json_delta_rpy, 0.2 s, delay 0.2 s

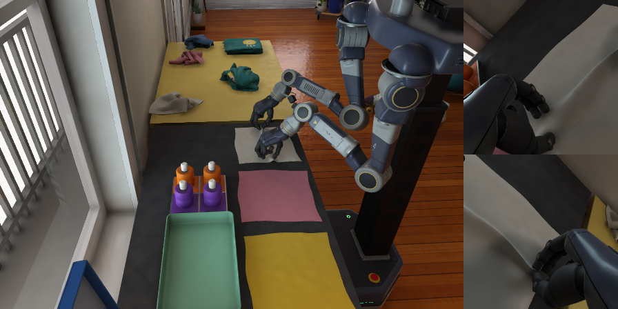R 394 -212 13, 1 0 -100, 99 15 1, 1, tips 16 44 119, 22 60 123, 6 60 122, -9 40 64, -21 39 57. L 393 -8 15, 1 0 -100, -99 15 -1, 27, tips 15 -24 124, 24 -66 125, 6 -66 124, -10 -40 65, -21 -39 59. Base. Camera 591 1098 848, -4 -80 -60, -100 5 0

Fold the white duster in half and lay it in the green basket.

{"right": {"grip": 0.36, "thumb": {"thumb_x": -1.8, "thumb_y": -18.9, "thumb_z": 5.3}, "index": {"index_x": 1.3, "index_y": 9.2, "index_z": 2.5}, "middle": {"middle_x": 0.8, "middle_y": 8.9, "middle_z": 3.4}, "ring": {"ring_x": 0.0, "ring_y": -0.2, "ring_z": 2.1}, "little": {"little_x": -0.4, "little_y": -0.7, "little_z": 1.5}}, "left": {"grip": 0.30}}
